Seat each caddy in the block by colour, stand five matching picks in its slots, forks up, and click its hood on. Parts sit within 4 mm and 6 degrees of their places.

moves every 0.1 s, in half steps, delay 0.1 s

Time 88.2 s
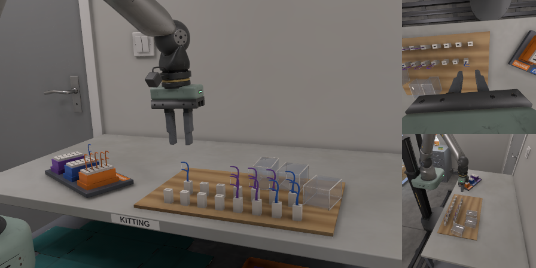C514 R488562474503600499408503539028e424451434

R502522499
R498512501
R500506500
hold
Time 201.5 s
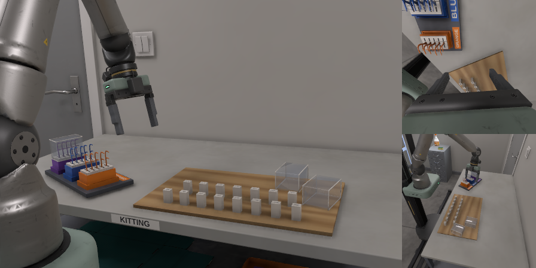C514 R463557497521596481569500573096e442453432

R614498450487496488500
R614498450487494486500
R614498450487494486500
R614498450488496485500
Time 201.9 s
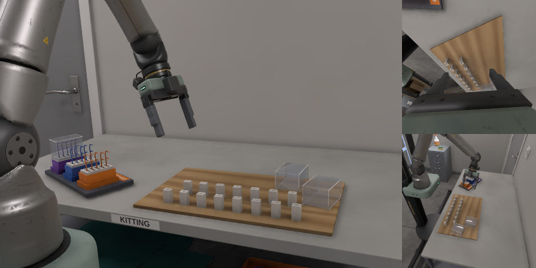C514 R488556485531591472566501575096e447452430

R614498450488496485500
R612498450488494485500
R614498450488494485500
R614498450488494483500
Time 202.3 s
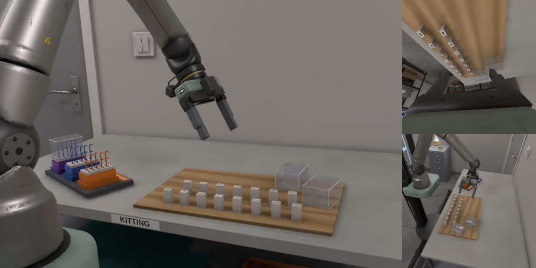C514 R513556474541585466563500578096e453454429

R612498450488494483500
R613496452488494485500
R613500452491496486500
R611512453491496486500
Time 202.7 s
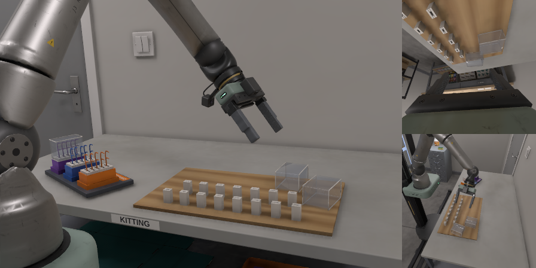C514 R539555464552576461560501580096e459457431

R601526456492496490500
R579546466496498495500
R555558475
R528558488
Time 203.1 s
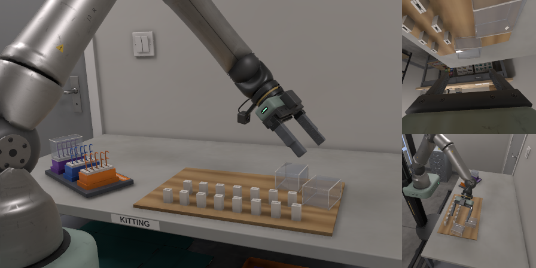C514 R559563455557571458559501581096e469463434

R509548497
R502536499
R500524500
R498514501
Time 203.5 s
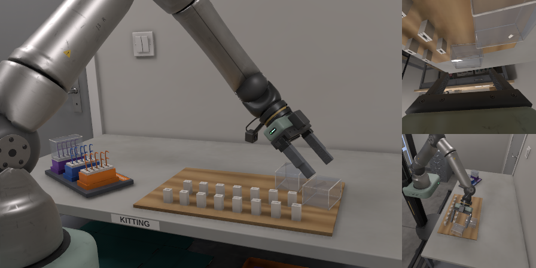C514 R561572453557571458559501581096e474469438

R499506503
hold
R500500500
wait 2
R499510496
